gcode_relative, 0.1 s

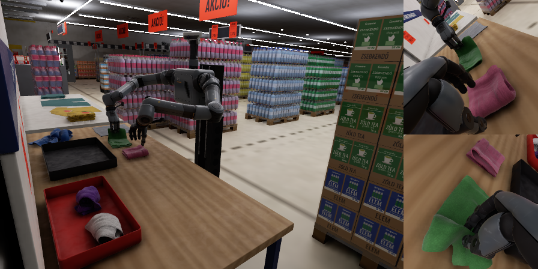R 541 -205 69, -2 -18 -98, 11 98 -19, 4, tips 17 39 122, 25 60 125, 6 60 125, -13 53 121. L 537 212 119, -1 -17 -99, 0 99 -17, 55, tips 17 -11 123, 27 -82 125, 6 -83 125, -16 -83 121. Base. Camera 1008 1384 537, -58 -76 -29, -80 60 4

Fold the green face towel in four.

T1 G91 G1 X-0.7 Y-5.0 Z-4.5 A2.3 B-0.4 C0.0 S0.0
